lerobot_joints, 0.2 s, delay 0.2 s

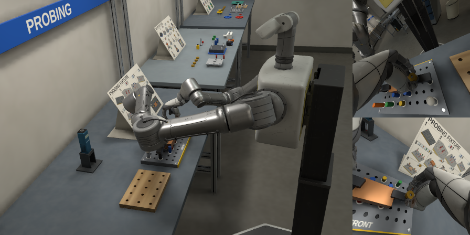R joints 36 30 -46 121 15 -101 65, 596 -114 99, 0 2 -100, 100 -6 0, 22, tips 15 31 134, 26 69 135, 7 69 135, -11 46 61. L joints 70 36 -64 88 114 -91 -89, 569 64 99, 0 -1 -100, 89 45 0, 22, tips 15 -32 134, 26 -70 136, 7 -69 135, -11 -46 60. Torso joints 743. Base. Camera -111 1297 1000, 38 -79 -48, -91 -41 -5
{"right_j1.pos": 35.7, "right_j2.pos": 29.8, "right_j3.pos": -45.8, "right_j4.pos": 121.2, "right_j5.pos": 15.4, "right_j6.pos": -100.6, "right_j7.pos": 65.3, "right_grip.pos": 21, "right_thumb_x.pos": 15.3, "right_thumb_y.pos": 30.7, "right_thumb_z.pos": 134.1, "right_index_x.pos": 25.8, "right_index_y.pos": 68.8, "right_index_z.pos": 134.9, "right_middle_x.pos": 6.6, "right_middle_y.pos": 69.0, "right_middle_z.pos": 135.0, "right_ring_x.pos": -11.0, "right_ring_y.pos": 45.8, "right_ring_z.pos": 60.9, "left_j1.pos": 69.7, "left_j2.pos": 35.7, "left_j3.pos": -64.3, "left_j4.pos": 88.0, "left_j5.pos": 114.1, "left_j6.pos": -91.0, "left_j7.pos": -89.4, "left_grip.pos": 21, "left_thumb_x.pos": 15.5, "left_thumb_y.pos": -31.6, "left_thumb_z.pos": 133.6, "left_index_x.pos": 25.9, "left_index_y.pos": -69.7, "left_index_z.pos": 135.6, "left_middle_x.pos": 6.7, "left_middle_y.pos": -69.4, "left_middle_z.pos": 135.1, "left_ring_x.pos": -10.8, "left_ring_y.pos": -45.8, "left_ring_z.pos": 60.3, "t1.pos": 742.8, "forward.pos": 0.0, "left.pos": 0.0, "turn_left.pos": 0.0}

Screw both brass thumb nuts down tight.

{"right_j1.pos": 36.8, "right_j2.pos": 40.2, "right_j3.pos": -44.3, "right_j4.pos": 122.0, "right_j5.pos": 36.3, "right_j6.pos": -78.8, "right_j7.pos": 36.1, "right_grip.pos": 30, "right_thumb_x.pos": 14.2, "right_thumb_y.pos": 26.2, "right_thumb_z.pos": 134.1, "right_index_x.pos": 26.0, "right_index_y.pos": 73.1, "right_index_z.pos": 134.8, "right_middle_x.pos": 6.9, "right_middle_y.pos": 74.7, "right_middle_z.pos": 135.1, "right_ring_x.pos": -11.0, "right_ring_y.pos": 45.5, "right_ring_z.pos": 61.1, "left_j1.pos": 65.3, "left_j2.pos": 44.6, "left_j3.pos": -64.1, "left_j4.pos": 100.7, "left_j5.pos": 107.4, "left_j6.pos": -69.0, "left_j7.pos": -57.4, "left_grip.pos": 30, "left_thumb_x.pos": 14.3, "left_thumb_y.pos": -26.8, "left_thumb_z.pos": 133.8, "left_index_x.pos": 25.9, "left_index_y.pos": -74.5, "left_index_z.pos": 135.5, "left_middle_x.pos": 6.7, "left_middle_y.pos": -74.0, "left_middle_z.pos": 135.0, "left_ring_x.pos": -10.7, "left_ring_y.pos": -46.3, "left_ring_z.pos": 60.3, "t1.pos": 743.4, "forward.pos": 0.0, "left.pos": 0.0, "turn_left.pos": 0.0}
